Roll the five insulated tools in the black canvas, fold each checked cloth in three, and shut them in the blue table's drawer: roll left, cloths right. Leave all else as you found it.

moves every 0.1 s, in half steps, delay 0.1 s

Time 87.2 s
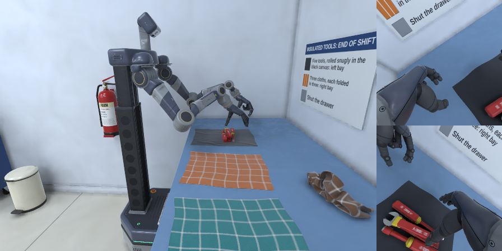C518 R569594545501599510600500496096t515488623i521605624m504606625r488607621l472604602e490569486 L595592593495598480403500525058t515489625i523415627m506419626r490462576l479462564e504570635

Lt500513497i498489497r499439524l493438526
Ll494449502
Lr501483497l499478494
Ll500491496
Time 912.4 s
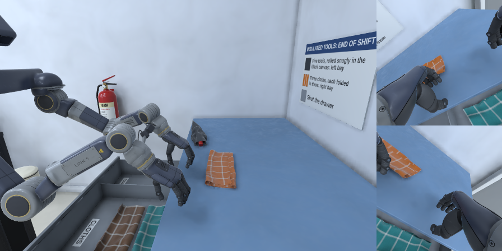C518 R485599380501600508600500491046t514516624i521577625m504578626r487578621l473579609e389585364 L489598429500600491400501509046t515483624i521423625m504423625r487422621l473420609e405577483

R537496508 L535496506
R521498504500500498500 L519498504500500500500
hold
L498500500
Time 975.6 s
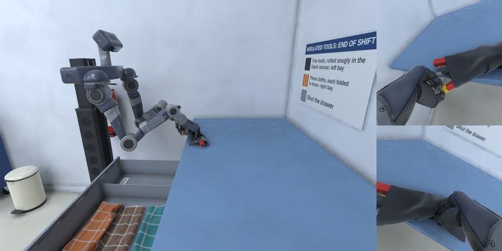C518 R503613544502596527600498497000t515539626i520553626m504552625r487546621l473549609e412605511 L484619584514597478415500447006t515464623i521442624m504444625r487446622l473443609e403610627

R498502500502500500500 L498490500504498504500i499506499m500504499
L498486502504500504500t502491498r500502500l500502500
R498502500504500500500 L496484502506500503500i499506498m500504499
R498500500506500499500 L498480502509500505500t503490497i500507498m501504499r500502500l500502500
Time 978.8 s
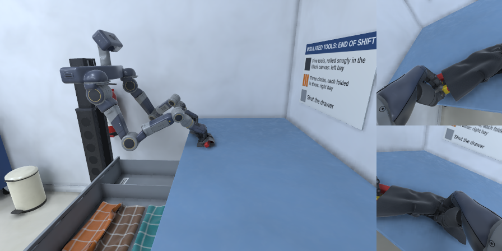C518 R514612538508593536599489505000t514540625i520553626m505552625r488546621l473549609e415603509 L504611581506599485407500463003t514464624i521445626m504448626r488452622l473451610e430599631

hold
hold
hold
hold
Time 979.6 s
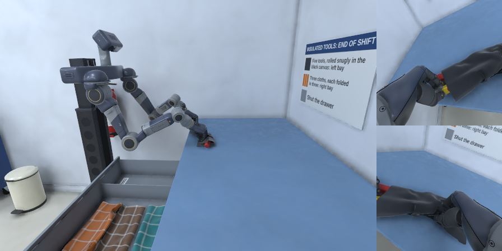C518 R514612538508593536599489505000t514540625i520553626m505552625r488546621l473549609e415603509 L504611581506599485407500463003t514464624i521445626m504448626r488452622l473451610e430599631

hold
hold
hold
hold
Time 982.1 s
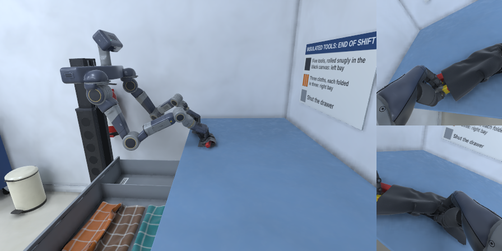C518 R517612537508593535599490504000t514540625i520553626m505552625r488546621l473549609e417602509 L509611581505599485405500468003t514464624i521445626m504448626r488452622l473451610e433597632

R514498495498506500500 L528498501500510498500
R516498496498506500500 L528498501500512498500
R516498496498506500500t502523491i498487495m500494497 L530498501500512500500
R514500497498506500500 L530500501500510500500
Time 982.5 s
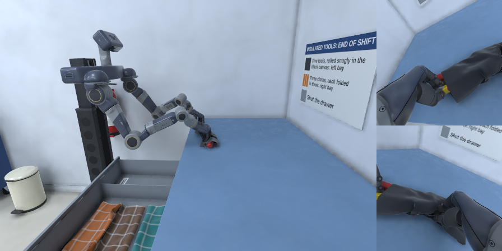C518 R520612536510594533599490500000t514540626i522552626m504552626r487546621l473549609e419601509 L515611581504599485403500477002t515464624i520445626m504448626r488452622l473451610e436594633

R514498497498506498500t503524491i498487495 L530498501500510498500
R514498497498506498500 L528498501500510498500
R514500497498506500500t503525491i497487495 L528498501500510498500
R514500497498506500500t503525490m501493497 L530498499500510500500
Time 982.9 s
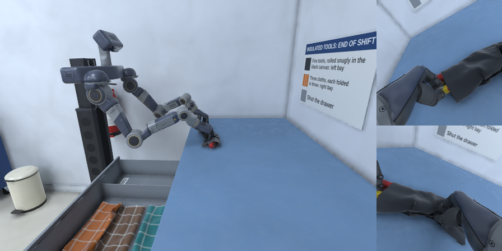C518 R524612535512594531599489495000t514541626i523551626m504552626r487546621l473549609e421599510 L522611582503599485401500485003t515464624i521445626m504448626r488452622l473451610e440591633

R514498497496506500500i497487495 L530498499500510500500
R514498497496506500500i499486494 L530498499500510498500
R514500497498506500500 L528498499500510498500e519480504
R514498497498506498500 L528498499498510500500
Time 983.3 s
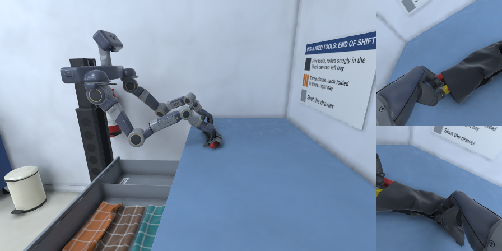C518 R527612535512595529599490491000t513541625i521552626m504553626r487546621l473549609e424598510 L529611581501599485400500493003t515464624i521445626m504448626r488452622l473451610e443588633

R512500497498506498500 L528498499500510500500
R510500499498506500500 L526498495500508498500
R510498499498504500500 L520498498500506498500
R506498497498504500500 L514498499500504500500
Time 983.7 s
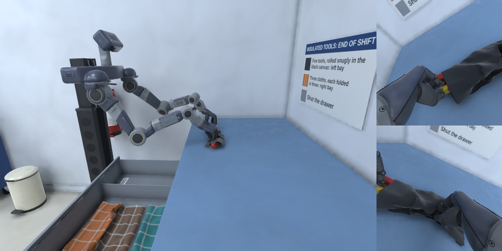C518 R531612534514595527599489487000t514542625i523551626m504553626r487546621l473549609e426596511 L535611581500599485400500500003t514464624i521445626m504448626r488452622l473451610e447584633

R504500498 L510498499500504500500
hold
hold
hold
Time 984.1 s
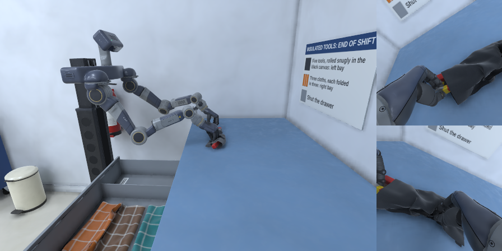C518 R532612534514596526598489485000t514542625i523551626m504553626r487546621l473549609e427596511 L538611581500599485400500503003t515464624i521445626m504448626r488452622l473451610e449582632

hold
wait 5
L498500498t501489497i500507498m500504498
L496500498t500499500i500501500m500501500r500501500
Lt500501500i500499500m500499500r500498500l500499500
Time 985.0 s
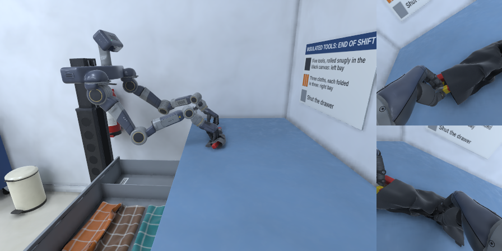C518 R532612534514596526598489485000t514542625i523551626m504553626r487546622l473549609e427596511 L538611581500599485400500503003t514465624i521445626m504448626r488452622l473451610e449582632

Lt500501500i500498500m500498500l500498500
R498498500
hold
Lt500502499i500497500m500497500r500497500l500497500
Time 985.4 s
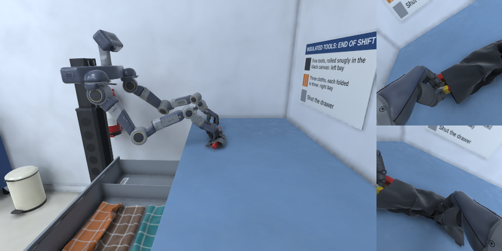C518 R532612534514596526598490485000t514542625i523551626m504553626r487546622l473549609e427596511 L538611581500599485400500503007t514467625i521443626m504446626r488450622l473450610e449582632

L496498500t500503499m500496500
Lt500505500i500495500m500491500r500492500l500494500
L496498500t501502501r500490500l499491500
L494498501t501502501i500496500m500494500r500490500l500491500
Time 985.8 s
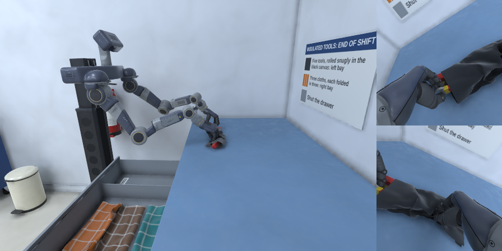C518 R532612534514596526598490485000t514542625i523551626m504553626r487547622l473549609e427596511 L537611581500599485400500503016t514470624i521439626m504439626r488444621l473444610e448583633

Lr500492500
L496498498t500503500i500496500m500496500r500493500l500491500
L496498498
L494498501t500504500i500495500m500495500r500495500l499492500
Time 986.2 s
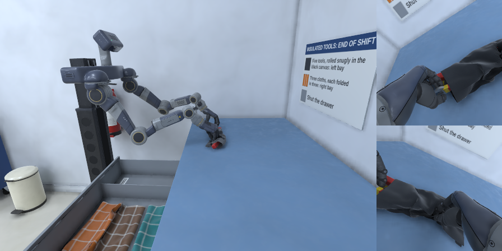C518 R532612534514596526598490485000t514542625i523551626m504553626r487547622l473549609e427596511 L537611581500599485400500503023t515472625i521434626m504434626r488433621l473433610e448583633

Lt500503500
L496498502t500505500i500495500m500496500r500496500l500495500
L496496502r500497500
L494496503t500505500i500496500m500495500r500496500l500496500
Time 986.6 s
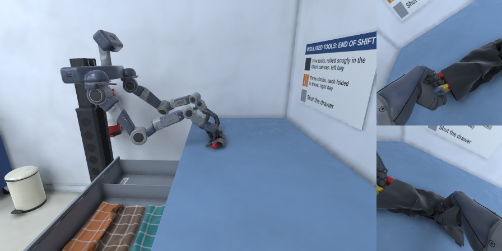C518 R532612534514596526598490485000t514542625i523551626m504553626r487547622l473549609e427596511 L536610581500599485400500503033t515477625i521429626m504429626r488428621l472426610e448583633

L494496505i500497500r500497500
L494492505t500503500i500497500r500497500l500497500
L495484507
L495474509500502500500t500502500m500499500
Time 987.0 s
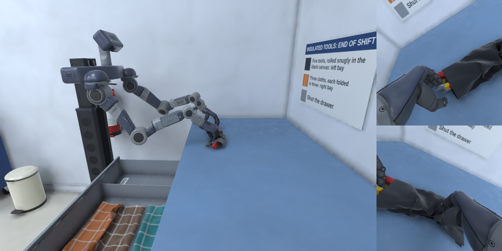C518 R532612534514596526598490485000t514542625i523551626m504553626r487547622l473549609e427596511 L535609582500599485400500503041t515481625i521425626m504425626r488424621l473422610e447584634

L495464513r500499500
L495458513500502500500
L493458511500504500500
L493460509502504500500
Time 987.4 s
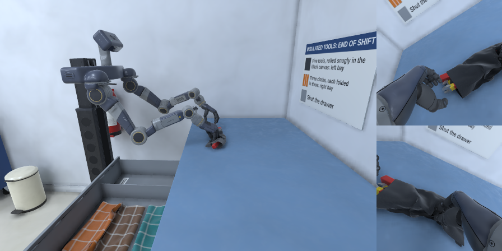C518 R532612534514596526598490485000t514542625i523551626m504553626r487547622l473549609e427596511 L535602585500599484400500505043t515482625i521424626m504424626r488423621l473422610e448582635

L491462507504504500500
L490464505504506500500
L490468505
L492476503502504502500e509484507
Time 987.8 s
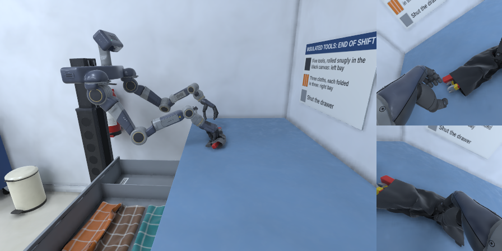C518 R532612534514596526598490485000t514542625i523551626m504553626r487547622l473549609e427596511 L533594587500599487400501508043t515483625i521424626m504424626r488423621l473422610e450579637

L494482501e509484507
L496488502
L496494500
hold
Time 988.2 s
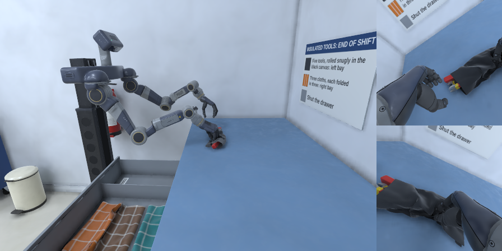C518 R532612534514596526598490485000t514542625i523551626m504553626r487547622l473549609e427596511 L532591587499599488400500510043t515483625i521424626m504424626r488423621l473422610e451576638

hold
R496496498
R494492501498500500500
R492484501496500500500
R490478501496500500500
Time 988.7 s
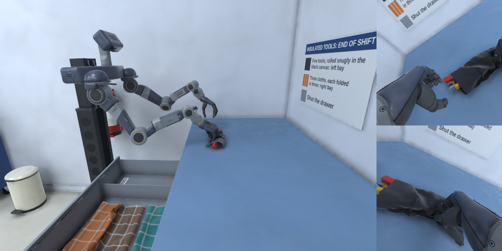C518 R532612534514596525598490485000t514542625i523551626m504553626r487547622l473549609e427596511 L532590587499599488400500510043t515483625i521424626m504424626r488423621l473422610e451576638

R490474501496500500500
R494472501494500501500
R498468500494500501500
R500468500494500501500
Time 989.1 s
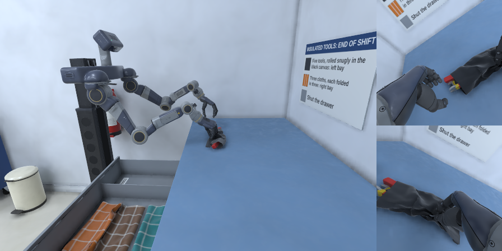C518 R530607534514597522598489485000t514542625i523551626m504553626r487547622l473549609e428595512 L532590587499599487400500510043t515483625i521424626m504424626r488423621l473422610e451576638

R504470500494500501500
R508470497496498500500
R510472497496498500500
R512472495496500500500
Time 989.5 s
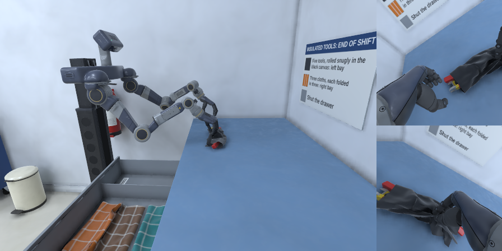C518 R531600534513598518598489486000t514542625i523551626m504553626r487547622l473549609e432592512 L532591587499599487400500510043t515483625i521424626m504424626r488423621l473422610e451576638

R514474497496498500500
R516476496496498500500
R518476496496498500500
R518478496
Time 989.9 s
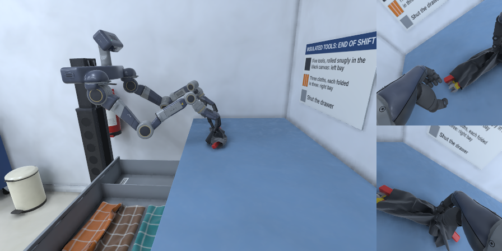C518 R535595533512598515599489488000t514542625i523551626m504553626r487547622l473549609e437587512 L532591587499599488400500510043t515483625i521424626m504424626r488423621l473422610e451576638

R518482496498498500500
R516484496498498498500
R512488497498498498500
R508492497
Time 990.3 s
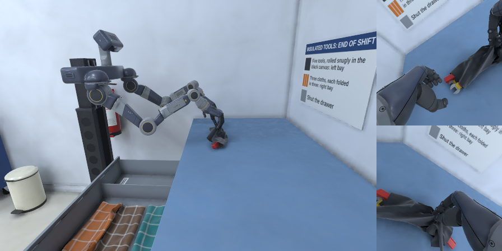C518 R539591533512598513599489489000t514542625i523551626m504553626r487547622l473549609e440582512 L532591587499599487400500510043t515483625i521424626m504424626r488423621l473422610e451576638

hold
hold
hold
hold
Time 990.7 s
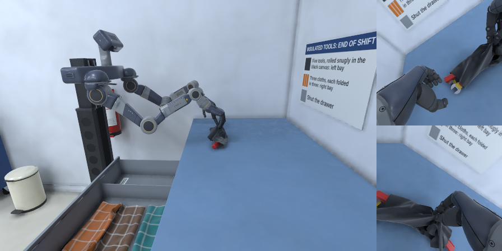C518 R541591532512598513599489490000t514542625i523551626m504553626r487547622l473549609e441581512 L532591587499599487400500510043t515483625i521424626m504424626r488423621l473422610e451576638

hold
R498498498
hold
hold
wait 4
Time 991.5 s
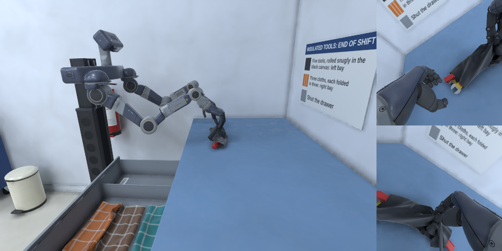C518 R541591532512598513599489490000t514542625i523551626m504553626r487547622l473549609e441581512 L532591587499599487400500510043t515483625i521424626m504424626r488423621l473422610e451576638

hold
hold
hold
hold
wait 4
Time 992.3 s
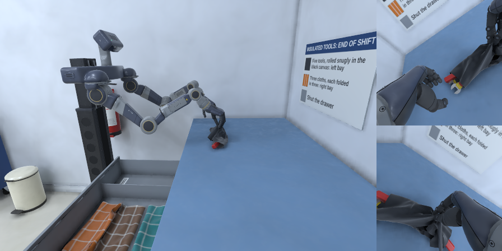C518 R541591532512598513599489490000t514542625i523551626m504553626r487547622l473549609e441581512 L532591587499599487400500510043t515483625i521424626m504424626r488423621l473422610e451576638

hold
hold
hold
hold
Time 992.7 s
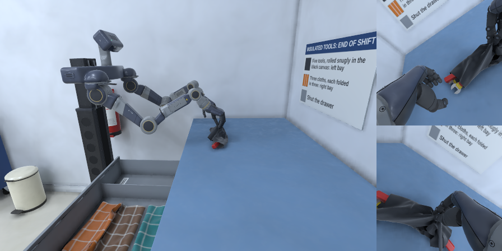C518 R541591532512598513599489490000t514542625i523551626m504553626r487547622l473549609e441581512 L532591587499599487400500510043t515483625i521424626m504424626r488423621l473422610e451576638

hold
hold
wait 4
Ri496487495
hold
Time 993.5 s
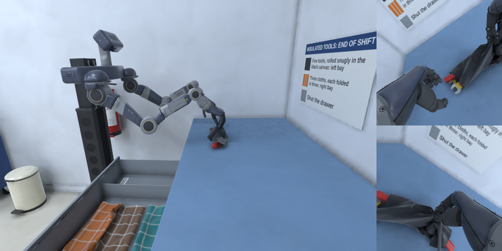C518 R541591532512598513599489490000t514542625i523551626m504553626r487547622l473549609e441581512 L532591587499599487400500510043t515483625i521424626m504424626r488423621l473422610e451576638

hold
Ri499486494
hold
hold
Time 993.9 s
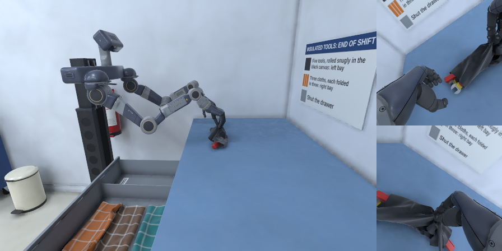C518 R541591532512598513599489490000t514542625i522551626m504553627r487547622l473549609e441581512 L532591587499599487400500510043t515483625i521424626m504424626r488423621l473422610e451576638

hold
hold
hold
hold
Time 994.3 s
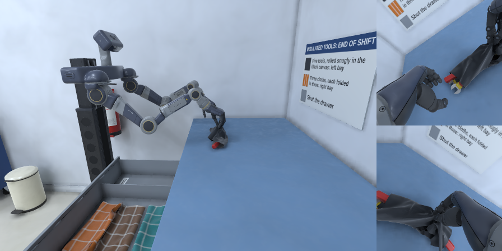C518 R541591532512598513599489490000t514542625i524551626m504553627r487547622l473549609e441581512 L532591587499599487400500510043t515483625i521424626m504424626r488423621l473422610e451576638

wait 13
B501500500
B507500500
R498498498 B518500501
B530500501
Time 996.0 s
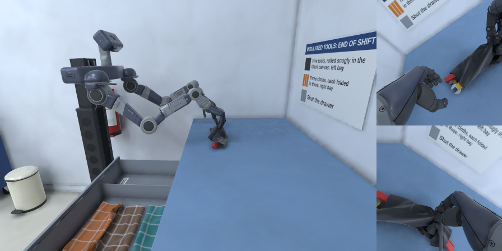C518 R541590532512598513599489490000t514542625i524551626m504553627r487547622l473549609e443581512 L533590587499599487400500510043t515483625i521424626m504424626r488423621l473422610e452576638

B538500501
B542500501
Ri496487495 B541500501
B536500501
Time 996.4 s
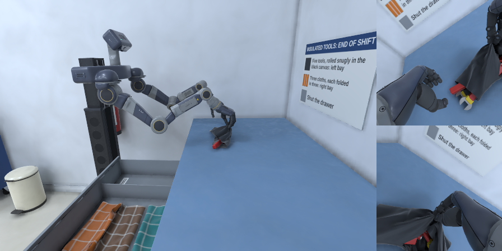C518 R558591531512598513599489490000t514542625i524551626m504553627r487547622l473549609e458581511 L549591586498599488400500509043t515483625i521424626m504424626r488423621l473422610e468576637

B526500501
B514500501
hold
hold
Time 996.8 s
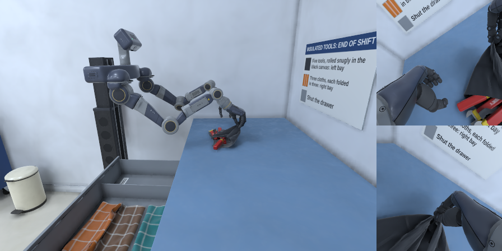C518 R570591530512598513599489491000t513542625i521551626m504553627r487547622l473549609e470581510 L561591585498599488400499509043t515483625i521424626m504424626r488423621l473422610e479576636

hold
hold
hold
hold
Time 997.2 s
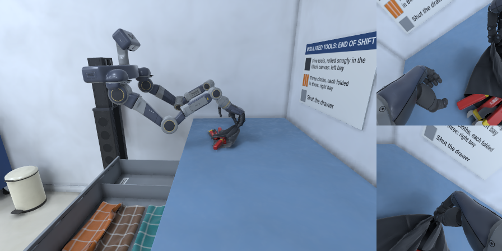C518 R568590530512598513599489491000t513542625i521551626m504553627r487547622l473549609e470581510 L560590586499599487400500509043t515483625i521424626m504424626r488423621l473422610e479576636

hold
hold
hold
hold
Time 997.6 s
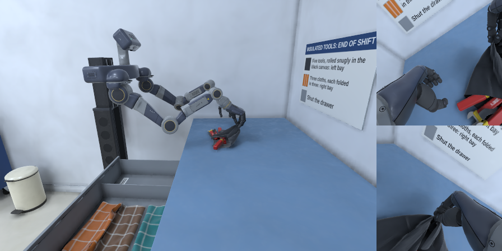C518 R569590530512598513599489491000t513542625i521551626m504553627r487547622l473549609e470581510 L560590585499599487400500509043t515483625i521424626m504424626r488423621l473422610e479576636

hold
hold
hold
hold
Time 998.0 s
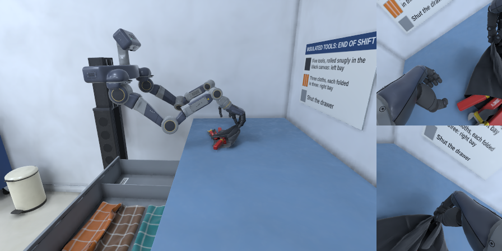C518 R569591530512598513599489491000t513542625i521551626m504553627r487547622l473549609e470581510 L560591585499599487400500509043t515483625i521424626m504424626r488423621l473422610e479576636

hold
hold
hold
hold
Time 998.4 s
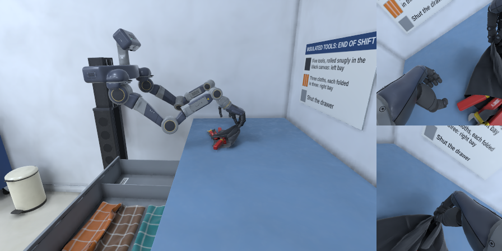C518 R569590530512598513599489491000t513542625i521551626m504553627r487547622l473549609e470581510 L560591585499599487400500509043t515483625i521424626m504424626r488423621l473422610e479576636

hold
hold
hold
hold
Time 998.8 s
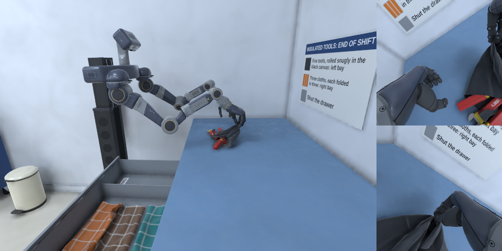C518 R569590530512598513599489491000t513542625i521551626m504553627r487547622l473549609e470581510 L560591585499599487400500509043t515483625i521424626m504424626r488423621l473422610e479576636

hold
hold
hold
hold
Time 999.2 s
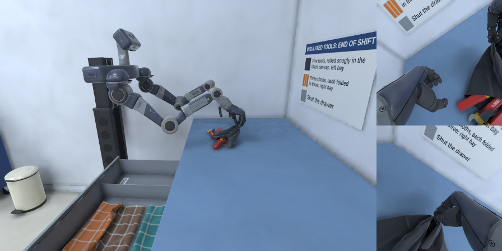C518 R569590530512598513599489491000t513542625i521551626m504553627r487547622l473549609e470581510 L560591585499599487400500509043t515483625i521424626m504424626r488423621l473422610e479576636

hold
hold
hold
hold
